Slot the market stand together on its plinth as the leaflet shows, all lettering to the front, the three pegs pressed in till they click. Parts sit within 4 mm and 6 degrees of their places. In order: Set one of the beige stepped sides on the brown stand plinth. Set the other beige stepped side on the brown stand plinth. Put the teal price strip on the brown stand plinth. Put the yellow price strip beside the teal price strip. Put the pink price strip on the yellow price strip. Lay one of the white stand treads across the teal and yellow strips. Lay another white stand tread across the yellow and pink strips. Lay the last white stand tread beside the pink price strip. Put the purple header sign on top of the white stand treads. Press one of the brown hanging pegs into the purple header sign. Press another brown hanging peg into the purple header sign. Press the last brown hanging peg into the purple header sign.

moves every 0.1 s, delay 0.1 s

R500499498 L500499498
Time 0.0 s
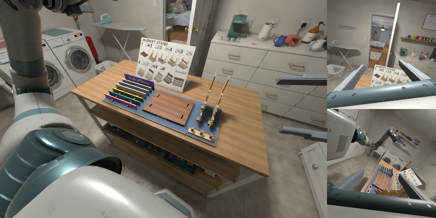C546 R577551304410523538527460588128e643608235 L441510408535515593591471471128e375572336 E532546

R500497498 L500496498
R500490498e500491501 L500489498e499489500
R500481499e500482501 L500480498e499480500
R501474499e499476501 L500474498e500475500
R500475498e499476499 L500475498e501476500
R500482498e499482499 L501481498e501483501
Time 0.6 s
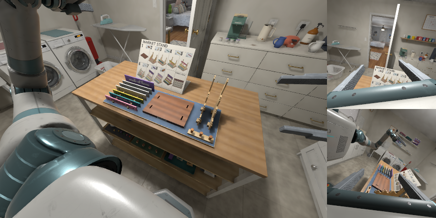C546 R577550304410523538527460588128e643607235 L441509407535516593591471471128e375571336 E532546

hold
hold
R501498499
hold
hold
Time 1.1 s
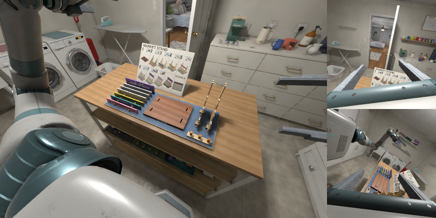C546 R577551304410523538527461588128e643608235 L442510408535516593591471471128e375572336 E532546

hold
hold
B497506502
B491516505
B483528508
B477538510
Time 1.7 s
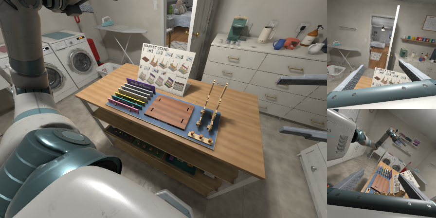C546 R577551304410522538527461588128e641608235 L441510407534516593591472471128e373572336 E532546

B472546513
B469552515
B467555516
B466555516
L500499499 B467553516
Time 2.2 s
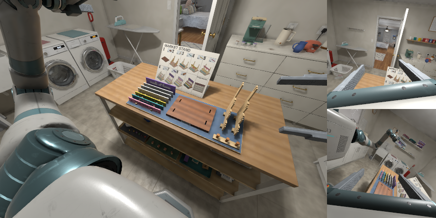C546 R577551304410523538527460588128e643608235 L441510407535515593591471471128e375572336 E532546

B470549515
B475543513
B480534510
B486523507
B493511503
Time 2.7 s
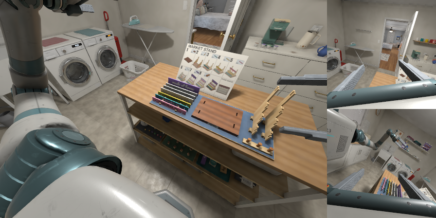C546 R578551304410523538527460588128e644608235 L442510408535515592591471471128e377572336 E532546

hold
hold
hold
hold
hold
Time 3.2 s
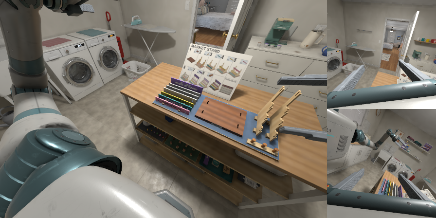C546 R577551304410522538527461588128e642608235 L442510408535516593591472471128e375572336 E532546

hold
hold
hold
hold
hold
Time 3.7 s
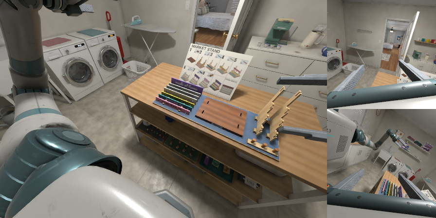C546 R577551304410523538527460588128e643608235 L442510408535516593591471471128e375572336 E532546

hold
E488499
E462498
E430496
E407495
E404495
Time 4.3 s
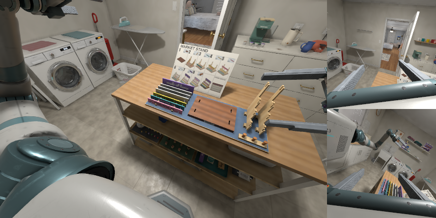C546 R568551313406523527516460590128e641608252 L420510399523516596594471482128e364572320 E525546

E424496
hold
hold
hold
hold
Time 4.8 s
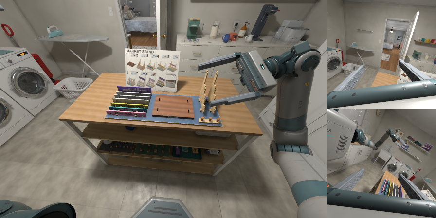C545 R534551330403523492483460590128e625608299 L366511358487516598594471517128e341572264 E504545

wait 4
L503501500500500499500
L505504502499501497500
L509509506497502494500e501501505
L513514509496503490500e502502507
L518519512495503487500e503503510
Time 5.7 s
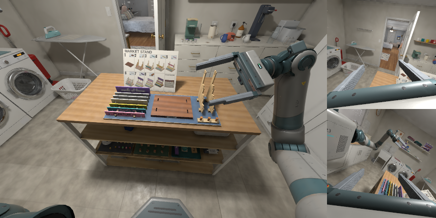C545 R534551330403523491482460590128e624608300 L366512358488517598594469517128e341573263 E504545

L524524514493504484500e504502512
L529529516491504482500e505504516
L533533518489504479500e505504517
L539536519488504477500e507502520
L543538519486504475500e508502522
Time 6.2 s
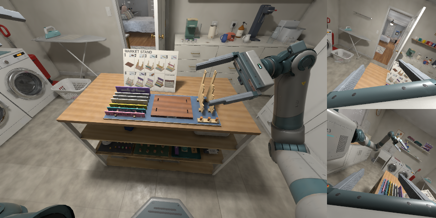C545 R534551330403523491482460590128e624608300 L376523365498529596585450517128e343574269 E504545

L548540517484504475500e509500524
L551541515482503474500e510500526
L555542512480502475500e510499527
L557542509478501475500e511497528
L558541506477500476500e513495530
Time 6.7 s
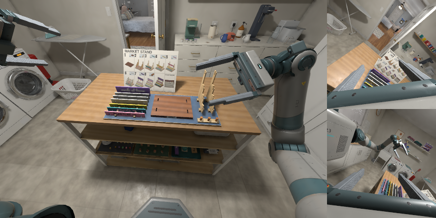C545 R534551330403523491482460590128e624608300 L394539372516547587564428528128e346574278 E504545

L558540503476499478500e514494531
L557538499475497480500e513492529
L555537495474496482500e513488528
L551535492474494485500e513487527
L547533490475493487500e514488527
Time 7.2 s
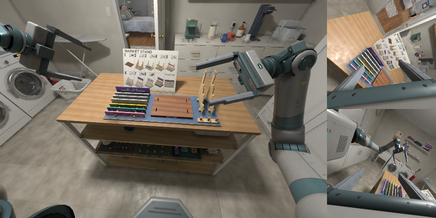C545 R534551330403523491482460590128e624608300 L418556374531566568539426555128e351571289 E504545

L543530488476492490500e514487526
L538527486477492492500e513485523
L533524485478491494500e512484521
L527522485480491496500e512485519
L523519486482491497500e510485516
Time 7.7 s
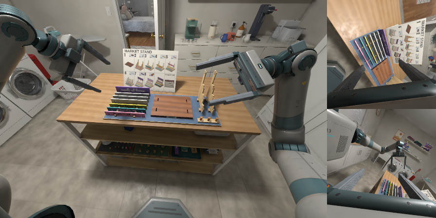C545 R534551330403523491482460590128e624608300 L435569370536581546521445581128e356565299 E504545

L519516487484492498500e509487514
L514513489487492499500e507488511
L511510490489493500500e508491511
L508507492492495500500e506493508
L506504494494497500500e504496506
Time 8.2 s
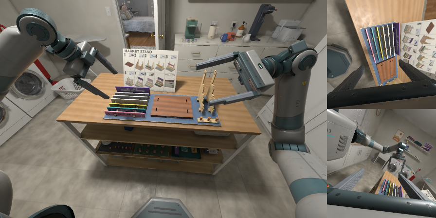C545 R534551330403523491482460590128e624608300 L442576365533589532509464593128e359559304 E504545

L503503496497498500500
hold
hold
hold
hold
hold
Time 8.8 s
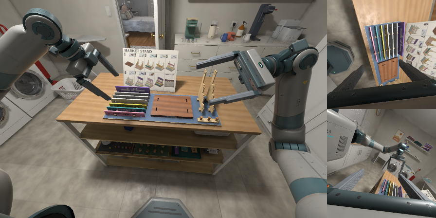C545 R534550330403523491482460590128e624608300 L443577364532590528506468595128e360558305 E504545

L500498498
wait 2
R502502504498504499460
R504505510496508498460
R506509516493513497460
R508511520491516496460
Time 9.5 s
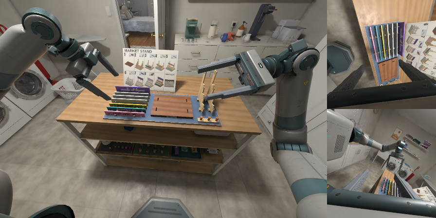C545 R534552332403524495486463592088e625607299 L443577364532590528506468595128e360557305 E504545

R510513524490519496460
R510514526490520495475
R511516527489521495500
R511516527489521495500
R512517527489521495500
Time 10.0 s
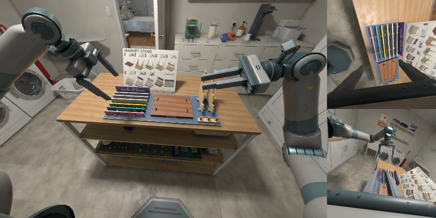C545 R538558343406531517510477597031e632606294 L443576364532590528506468595128e359558305 E504545

R512516527489522495500
R512516527489522495500
R512516527489522495500
R512516526489521495500
R513516526489521494500
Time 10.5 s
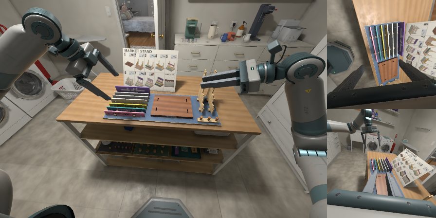C545 R542565354417542538537491592031e638602291 L443577364532590528506468595128e359558305 E504545

R514516525488522494500
R514516525488522494500e496489511
R514516525489522495500
R513516525489521495500
R513517524489521495500
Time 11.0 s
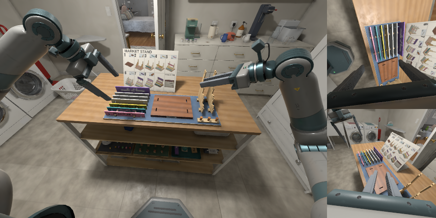C545 R548572365435555552563501578031e638597294 L443577364532590528506468595128e359558305 E504545

R514516524489522494500
R514516523489522494500
R514516523489522494500
R514516523488521495500
R515516522488521495500
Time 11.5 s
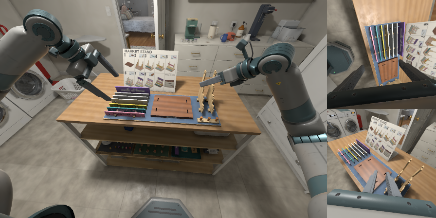C545 R553580375456568559584507555031e634593301 L443577364532590528506468595128e359558305 E504545

R514516522489521494500
R514516521489522494500e485483521
R514515521489522494500e491473519
R515516521489522494500e496465517
R515516521489521494500e497461516
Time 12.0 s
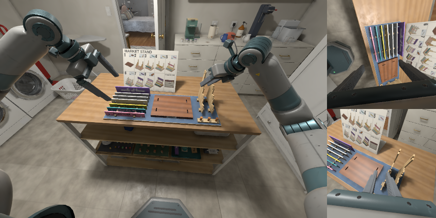C545 R559587385479580556596507526031e628586309 L443577364532590528506468595128e359558305 E504545

R515519521489521495500e493467516
R514523522489520495500e489472516
R513529523491518496500e486482515
R510532523493513497500
R508534520496508498500
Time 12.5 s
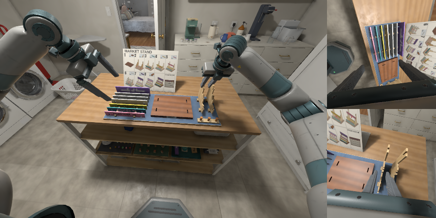C545 R564596394500589545600501498031e625573316 L443577364532590528506468595128e359558305 E504545

R505534518
R503534515
R502530513
R502526511
R501516507
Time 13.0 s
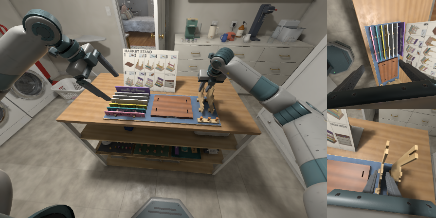C545 R566610401503590543600500493031e622577317 L443577364532590528506468595128e359558305 E504545

hold
R500502500
hold
hold
R501499499
hold
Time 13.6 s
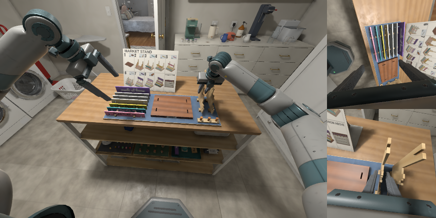C545 R566613403503590543600500493031e621579317 L443577364532590528506468595128e359558305 E504545

hold
R501498498
hold
hold
hold
R501499499500501500468
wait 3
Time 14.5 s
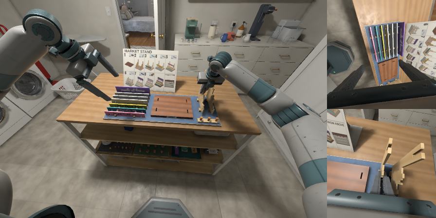C545 R566613403503590543600500493006e621579317 L443577364532590528506468595128e359558305 E504545

hold
hold
R502487499
R500473499
R493458499
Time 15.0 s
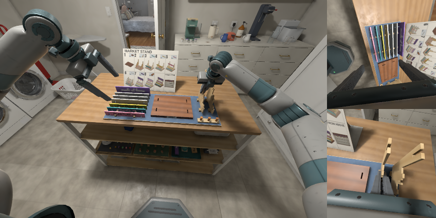C545 R566612403503590543600501492006e621579317 L443577364532590528506468595128e359558305 E504545

R483453498
R462463497
R445478498
R433491497
R428497497
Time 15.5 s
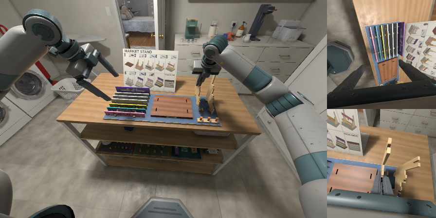C545 R553598403504590543600500492006e614571323 L443577364532590528506468595128e359558305 E504545

R427499497e449488523
R427499496e448486521
R427499496e446485519
R427500496e443492516
R427500497
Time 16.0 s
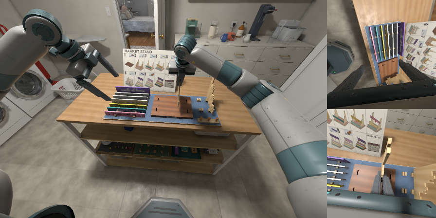C545 R524598402504590543600499492006e593566333 L443577364532590528506468595128e360558305 E504545

R428501497
R434507497
R443513497
R462520497
R480523498
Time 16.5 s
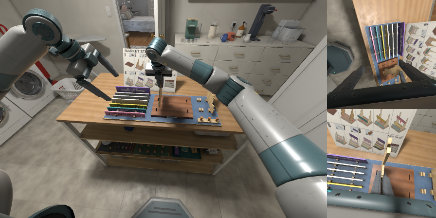C545 R497601401504590543600499492006e569564337 L444577364532590528506468595128e360558305 E504545

R494517499
hold
hold
hold
R500499498
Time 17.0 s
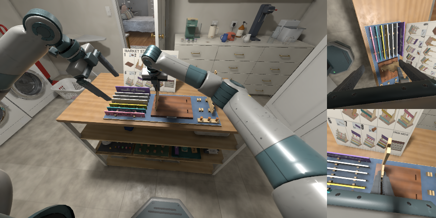C545 R493607401504590543600500492006e565568337 L444577364532590528506468595128e360558305 E504545

hold
hold
hold
R501501499500499500500
R501503499
R502505499
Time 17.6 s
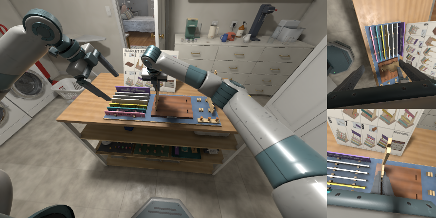C545 R493607401504590543600500493006e565568337 L444577364532590528506468595128e360558305 E504545

R502506499
R501506499
R501506499
R501508498
R501499499
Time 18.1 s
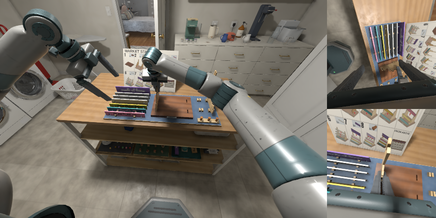C545 R493609401503590543600500493006e565569337 L444577364532590528506468595128e360558305 E504545

hold
hold
hold
hold
hold
